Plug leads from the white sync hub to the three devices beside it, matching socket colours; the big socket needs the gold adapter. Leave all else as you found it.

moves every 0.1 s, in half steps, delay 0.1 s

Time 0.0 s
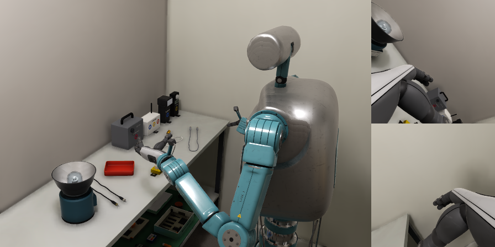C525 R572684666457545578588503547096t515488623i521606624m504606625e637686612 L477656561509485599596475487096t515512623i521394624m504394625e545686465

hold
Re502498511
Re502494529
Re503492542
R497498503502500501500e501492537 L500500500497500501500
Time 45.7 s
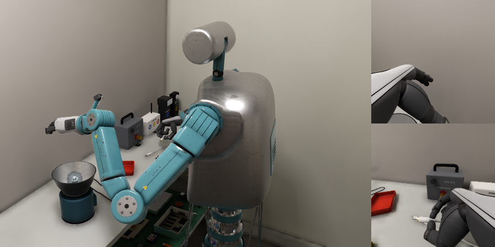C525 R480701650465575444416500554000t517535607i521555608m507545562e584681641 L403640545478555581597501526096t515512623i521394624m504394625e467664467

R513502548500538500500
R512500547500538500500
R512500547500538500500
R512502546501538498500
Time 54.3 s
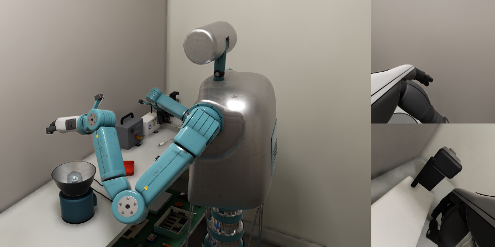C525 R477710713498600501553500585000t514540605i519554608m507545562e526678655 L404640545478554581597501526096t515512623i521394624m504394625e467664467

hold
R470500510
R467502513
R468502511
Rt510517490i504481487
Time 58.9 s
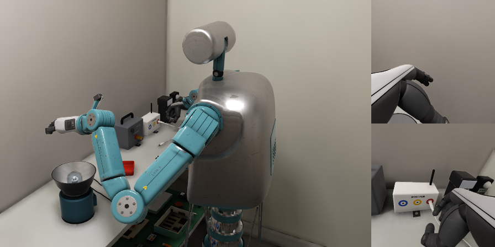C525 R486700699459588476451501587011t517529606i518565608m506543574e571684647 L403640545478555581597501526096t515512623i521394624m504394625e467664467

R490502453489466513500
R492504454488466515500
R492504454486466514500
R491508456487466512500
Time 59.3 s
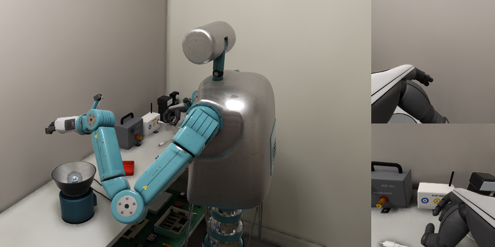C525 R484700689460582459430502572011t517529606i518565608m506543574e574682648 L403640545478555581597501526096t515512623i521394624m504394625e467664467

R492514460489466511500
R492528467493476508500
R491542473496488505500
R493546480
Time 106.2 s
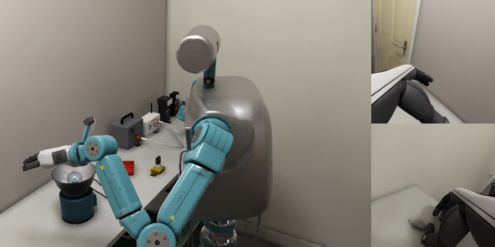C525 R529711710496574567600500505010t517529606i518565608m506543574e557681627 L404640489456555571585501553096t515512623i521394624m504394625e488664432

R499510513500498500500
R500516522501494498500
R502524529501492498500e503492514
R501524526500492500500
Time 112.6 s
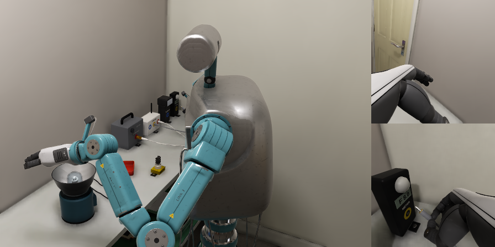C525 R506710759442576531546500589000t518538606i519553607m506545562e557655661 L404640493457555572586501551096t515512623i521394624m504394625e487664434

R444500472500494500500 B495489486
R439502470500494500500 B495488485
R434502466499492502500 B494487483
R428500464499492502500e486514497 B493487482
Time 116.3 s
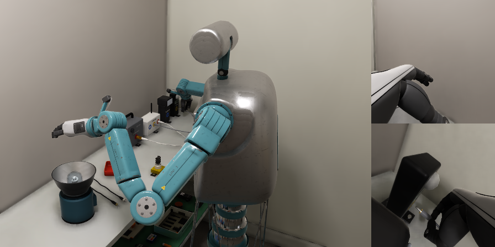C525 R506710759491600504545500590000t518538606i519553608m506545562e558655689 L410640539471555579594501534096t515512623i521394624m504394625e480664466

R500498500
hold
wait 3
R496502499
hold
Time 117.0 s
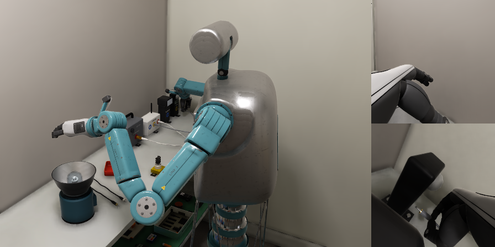C525 R506710759496600502545500590000t518538606i519553608m506545562e555654690 L410640539471555579594501534096t515512623i521394624m504394625e480664466

hold
hold
R499500504500498500500
R495500507500496500500
R493500506
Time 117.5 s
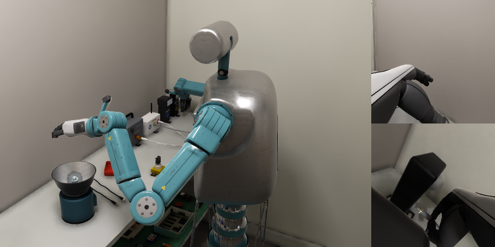C525 R506710759496600502544500590000t518538606i519553608m506545562e554654690 L410640539471555579594501534096t515512623i521394624m504394625e480664466

R492500503
R492500503
R492500503
hold
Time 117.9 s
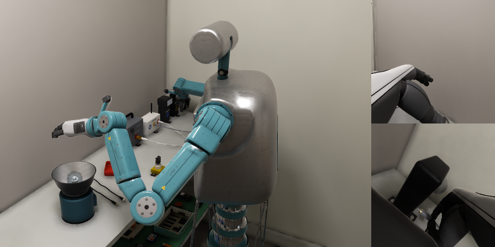C525 R504710760495600502543500590000t518538606i519553608m506545562e552654690 L410640539471555579594501534096t515512623i521394624m504394625e480664466

hold
hold
R492498503
R485498505
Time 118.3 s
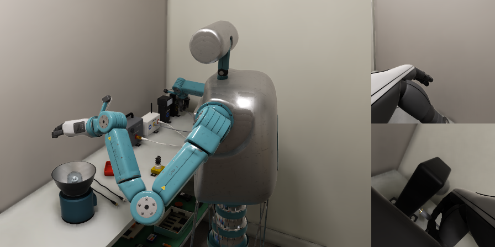C525 R504710760496600502543500590000t518538606i519553608m506545562e552655690 L410640539471555579594501534096t515512623i521394624m504394625e480664466

R481498505t501510495i502491495m500500501
R481498505
R480496507t501512494i502489494
R478498507t502513492i503487492
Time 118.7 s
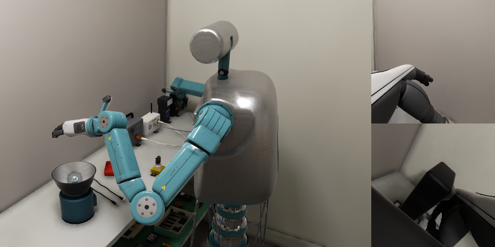C525 R501710761496600502544500590000t518538607i519553608m506545563e548655690 L410640539471555579594501534096t515512623i521394624m504394625e480664467

R478498507t502515490i503486490
Rt502517489i503484489
Rt503519487i504482487
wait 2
R476498508
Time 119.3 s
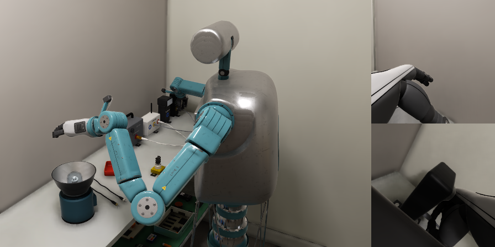C525 R501710761497600502544500590000t517539607i519553608m506545563e546655690 L410640539471554579594501534096t515512623i521394624m504394625e480664467

R473498509
hold
hold
hold
R469498509
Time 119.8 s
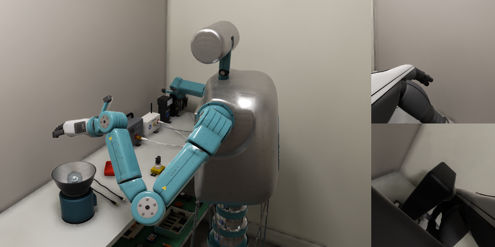C525 R501710761497600502544500590000t517539607i519553608m506545563e546655690 L410640539471554579594501534096t515512623i521394624m504394625e480664467

R465498508
hold
hold
hold
R478498507t503516489i504484489m500500501
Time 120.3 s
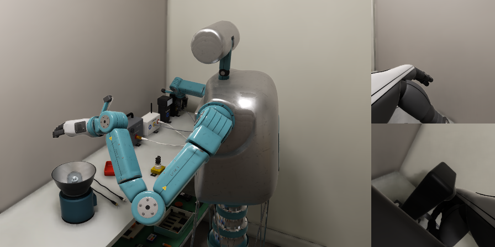C525 R501710761497600502545500590000t517539607i519553608m506545563e545655690 L410640539471554579594501534096t515512623i521394624m504394625e480664467

R490500505t501506495i501495495m500501503
R495500502t500495499i499507499m500497507e513492505
R498500499t500490501i499511500m500499506
R499498502t500488502i498512500
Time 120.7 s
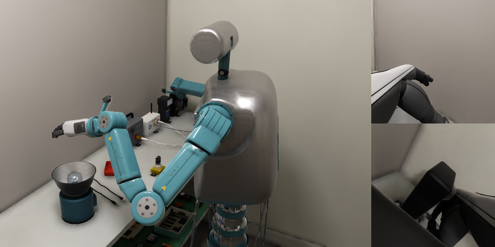C525 R501710761496600502543500590000t517538606i519555607m506545566e548654690 L410640539471555579594501534096t515512623i521394624m504394625e480664466

Rm500500502
Rt500498499i500502500m500500502
Rt500501499m500500505
Rm500500504
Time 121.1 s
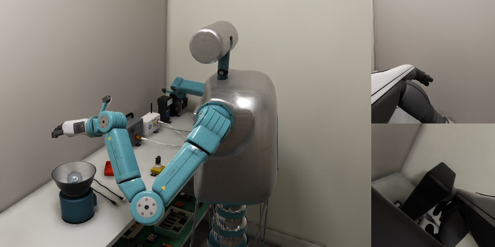C525 R501710761495600502543500590013t517527607i517566607m506543570e549654690 L410640539471555579594501534096t515512623i521394624m504394625e480664466

hold
R503500499
hold
hold
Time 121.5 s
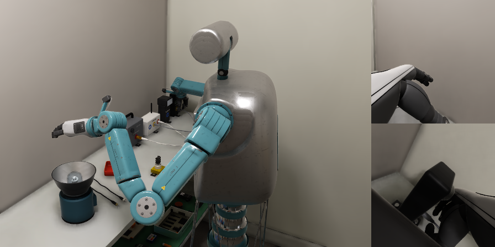C525 R502710761495600502543500590011t517529606i518565608m506543574e549654690 L410640539471555579594501534096t515512623i521394624m504394625e480664466

hold
R505484498i500499500
R510466495t500505498i500495498m500500498
R521446489t500501500i500499500m500501500
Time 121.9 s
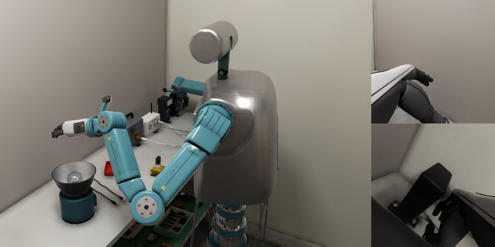C525 R502707761495600502543500590010t517529606i518565608m506543574e550653691 L409640539471555579594500534096t515512623i521394624m504394625e480664466

R529436481t501505498i501495498m500500498
R518446460499490504500t500499501i500501501m500500501
R502464441496480509500t500501499i500497499m500499500
R486482426495472513500t500498501i500502501m500500501
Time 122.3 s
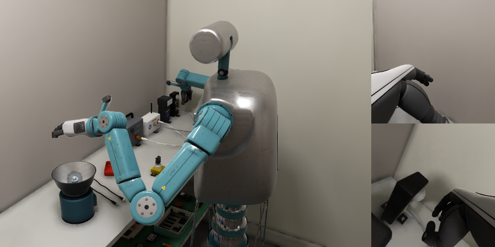C525 R506696755493600502539501592006t518532606i518562607m506543573e561648692 L410640539471555579594501534096t515512623i521394624m504394625e480664467

R475494420494468515500i500501501
R471500416494466515500
R471502416493466517500
R470500417493466517500e535524471
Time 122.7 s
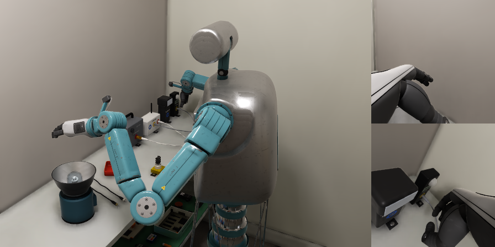C525 R501694737483598495516507599007t518531606i518563608m506543574e572653687 L410640539471555579594500534096t515512623i521394624m504394625e480664466

R470500417495468518500e530520473
R468502417495468518500
R468502417493466517500
R467500419494466515500
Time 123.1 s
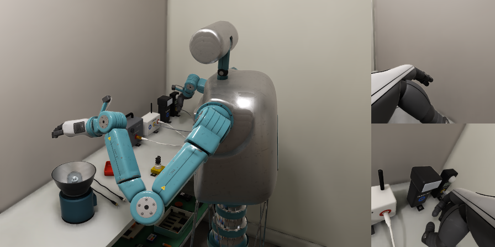C525 R495694719473595487490511599007t518531606i518563608m506543574e579658681 L410640539471555579594501534096t515512623i521394624m504394625e479664467

R468500417494466515500
R468502417493466517500e519512478
R468502417495466518500e516508481
R467500419495466518500
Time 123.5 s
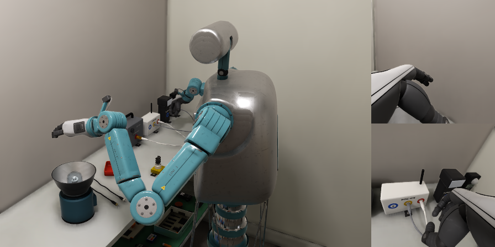C525 R488694701467591475465512593007t518531606i518563608m506543574e583662676 L410640539471555579594501534096t515512623i521394624m504394625e479664467

R467502419493466517500
R468502417493466517500
R468500417496466516500
R467500419496468516500
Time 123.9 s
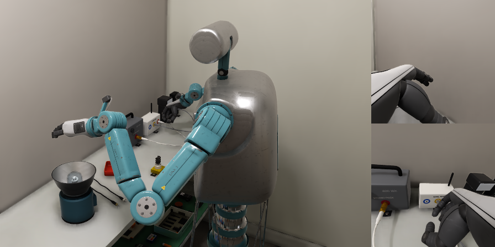C525 R481694683464586463442510581007t518531606i518563608m506543574e585664673 L410640539471555579594501534096t515512623i521394624m504394625e480664466

R467500419493468517500
R467502419493466517500
R468502417495466518500
R468504417496466516500
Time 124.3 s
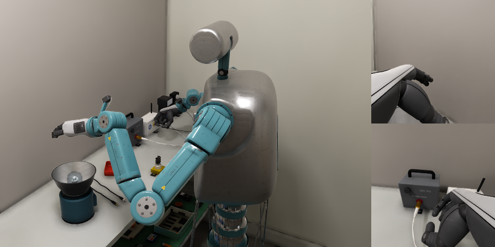C525 R475694664465580452423504563007t518531606i518563608m506543574e584666672 L410640539471555579594501534096t515512623i521394624m504394625e480664467

R467504414495466513500
R463504408495466507500
R461504401497468503500
R462504399498468499500
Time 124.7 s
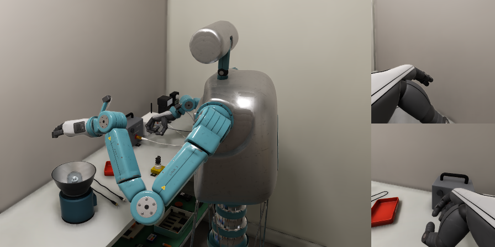C525 R468695645473576442409500542007t518531606i518563608m506543574e577668673 L410640539471555579594501534096t515512623i521394624m504394625e480664467

R462504399498468499500
R462506399498468499500
R462508399498468499500
R460506399497468501500
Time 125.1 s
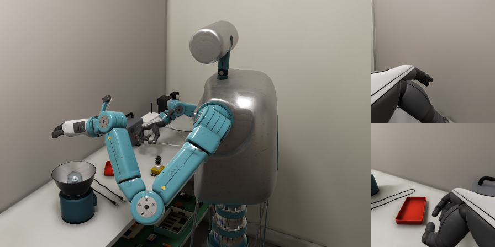C525 R461696623487576436402501520007t518531606i518563608m506543574e561675672 L410640539471555579594501534096t515512623i521394624m504394625e480664467

R461506397497468501500
R463506397500466500500
R463506397500466500500
R461506397497468501500
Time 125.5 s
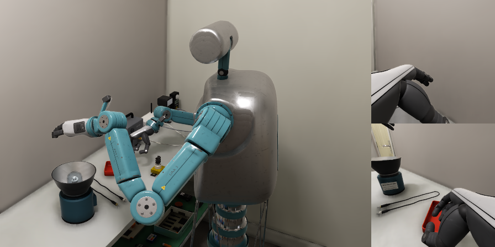C525 R454698600503575434400500496007t518531606i518563608m506543574e543680665 L410640539471555579594501534096t515512623i521394624m504394625e480664467

R463508397498468499500
R463506397500468500500
R461506397499468502500
R462508399497468501500
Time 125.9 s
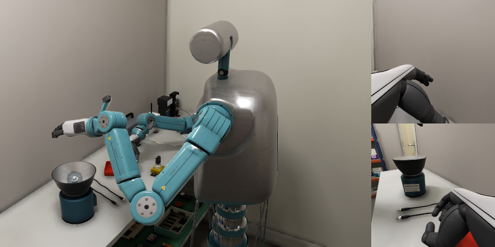C525 R447699578519575436404500472007t518531606i518563608m506543574e524682654 L410640539471555579594501534096t515512623i521394624m504394625e480664467

R466514405498470499500
R477530427500480500500
R488546453499490502500
R498550478
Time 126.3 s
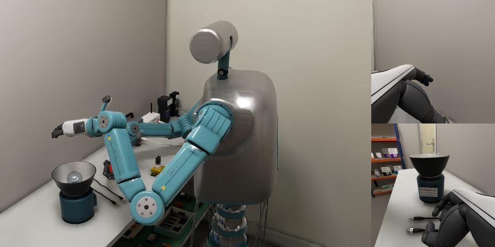C525 R442704560531574441411500454007t518531606i518563608m506543574e509679640 L409640539471555579594501534096t515512623i521394624m504394625e480664467

R501542492
R501524498
hold
hold
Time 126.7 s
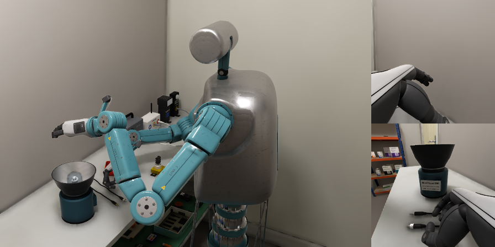C525 R442711558531574440411499454007t518531606i518563608m506543574e510680636 L410640539471555579594501534096t515512623i521394624m504394625e480664467

R502500501
hold
R501502498
R503506493
R506514485
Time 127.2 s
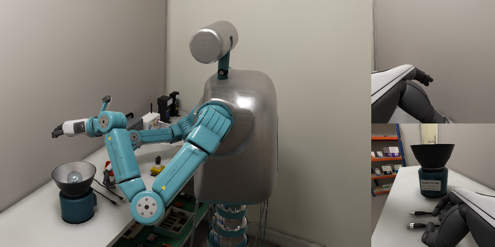C525 R442711558530574440411499454007t518531606i518563608m506543574e510680636 L410640539471555579594501534096t515512623i521394624m504394625e480664466

R509522476501500498500
R511526472
R507524477
R505520487
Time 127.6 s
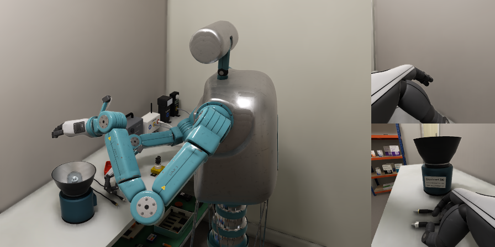C525 R444715554531574441411500454007t518531606i518563608m506543574e511681633 L410640539471555579594501534096t515512623i521394624m504394625e480664466

R503516493
R501516496
hold
hold
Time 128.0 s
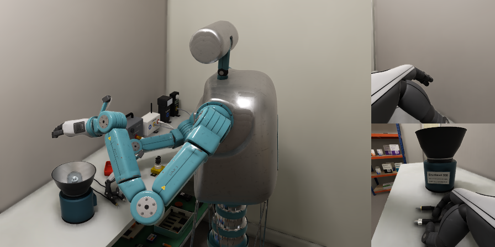C525 R444719552531574441411500454007t518531606i518563608m506543574e511682631 L410640539471555579594501534096t515512623i521394624m504394625e480664467

R502504501m500500501
Ri499501500
hold
R500502500
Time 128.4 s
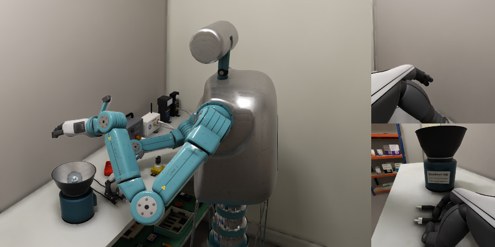C525 R444719552531574440411500454007t518531606i518563608m506543574e511682631 L410640539471555579594501534096t515512623i521394624m504394625e480664466

R498502499
R496502499
R497502497m500501500
Ri499501501
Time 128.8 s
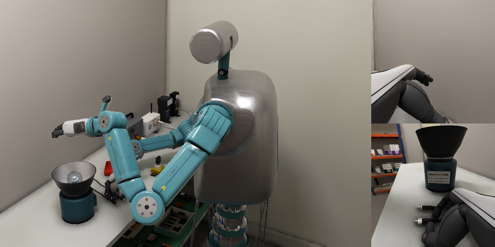C525 R444719552531574441411500454007t518531606i518563607m506543574e511682631 L410640539471555579594501534096t515512623i521394624m504394625e480664466

hold
hold
hold
R500504500i499501501
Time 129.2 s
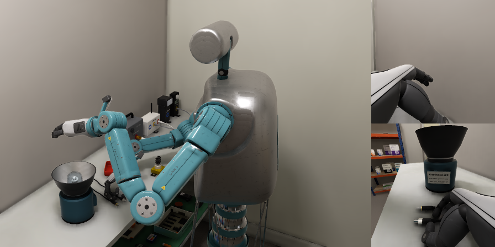C525 R444719551531574441411500454008t518531606i518563607m506544574e511682630 L410640539471555579594501534096t515512623i521394624m504394625e480664466

hold
hold
Rm499500501
Rt500505500i501496501
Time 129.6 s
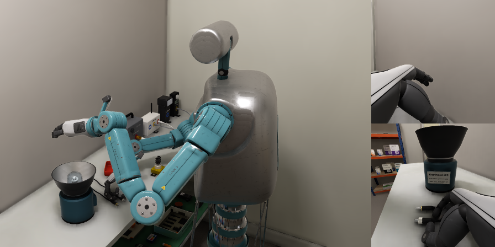C525 R444719551531574440411500454008t518531606i518563607m506544574e511682630 L410640539471555579594501534096t515512623i521394624m504394625e480664466

hold
Ri501495500m501500500
Ri500495500m501500500
Ri500495500
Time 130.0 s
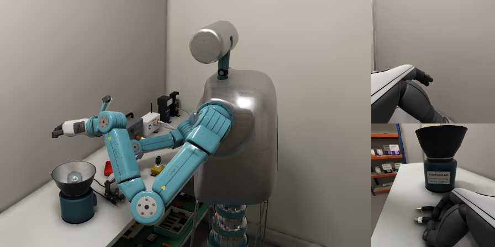C525 R444719551531574440411500454002t518535606i519560608m506544575e511682630 L410640539471555579594501534096t515512623i521394624m504394625e480664466

Rt499501500i500495500
Rt500498500i500499500
Rt500506497i501493496m500500498
Rt502513493i503487492m500500497
